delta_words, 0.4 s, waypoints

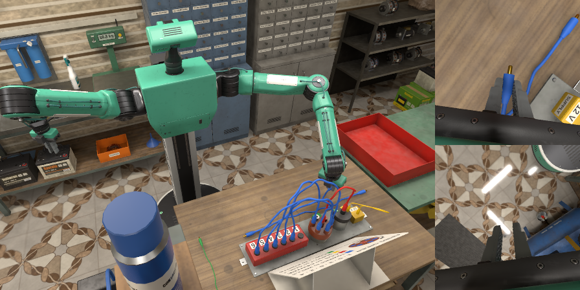R -816 888 1029, 0 100 0, 99 0 -16, 17. L 501 1053 902, 22 95 23, 73 0 -68, 16. Base. Camera 1128, -2 65 76, 100 3 0

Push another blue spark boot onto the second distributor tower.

R right 0 tipaway 0 L left 31 up 49 near 55 tipnear 20 ccw 6 tipleft 17 close 15 B500500500
